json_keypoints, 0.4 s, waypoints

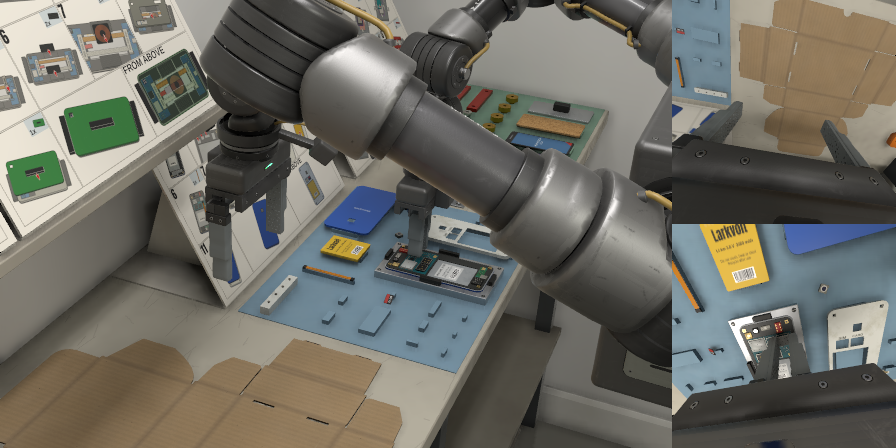R 474 -248 33, 0 0 -100, 3 -100 0, 15. L 538 146 215, 0 0 -100, 0 100 0, 110. Base. Camera 17 1048 823, 36 -79 -49, -90 -43 4
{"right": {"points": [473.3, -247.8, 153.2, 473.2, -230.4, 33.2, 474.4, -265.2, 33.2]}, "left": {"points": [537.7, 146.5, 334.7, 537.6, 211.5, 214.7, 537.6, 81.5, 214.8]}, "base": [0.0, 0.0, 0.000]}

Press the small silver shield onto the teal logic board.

{"right": {"points": [472.3, -247.3, 149.0, 472.6, -237.2, 29.0, 473.1, -257.2, 29.0]}, "left": {"points": [537.5, 146.6, 334.8, 537.5, 211.6, 214.8, 537.5, 81.6, 214.8]}}
